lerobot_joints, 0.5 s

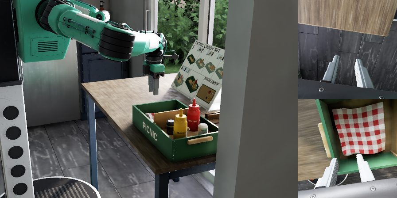R joints 60 80 -74 126 77 -82 51, 420 -388 156, 0 0 -100, -8 -100 0, 37. L joints 102 70 -117 117 86 -74 -49, 480 375 170, -2 1 -100, -99 10 2, 32. Torso joints 703. Base. Camera -270 -1671 630, 44 84 -33, 89 -46 1
{"right_j1.pos": 59.9, "right_j2.pos": 79.7, "right_j3.pos": -74.2, "right_j4.pos": 126.2, "right_j5.pos": 77.4, "right_j6.pos": -81.8, "right_j7.pos": 50.9, "right_grip.pos": 34, "left_j1.pos": 101.8, "left_j2.pos": 69.9, "left_j3.pos": -117.4, "left_j4.pos": 117.2, "left_j5.pos": 86.3, "left_j6.pos": -74.4, "left_j7.pos": -49.0, "left_grip.pos": 29, "t1.pos": 702.7, "forward.pos": 0.0, "left.pos": 0.0, "turn_left.pos": 0.0}

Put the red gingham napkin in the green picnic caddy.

{"right_j1.pos": 61.2, "right_j2.pos": 85.6, "right_j3.pos": -71.2, "right_j4.pos": 139.0, "right_j5.pos": 81.2, "right_j6.pos": -85.0, "right_j7.pos": 57.7, "right_grip.pos": 34, "left_j1.pos": 101.8, "left_j2.pos": 69.8, "left_j3.pos": -117.4, "left_j4.pos": 117.1, "left_j5.pos": 86.4, "left_j6.pos": -74.4, "left_j7.pos": -49.0, "left_grip.pos": 29, "t1.pos": 702.6, "forward.pos": 0.0, "left.pos": 0.1, "turn_left.pos": 0.0}
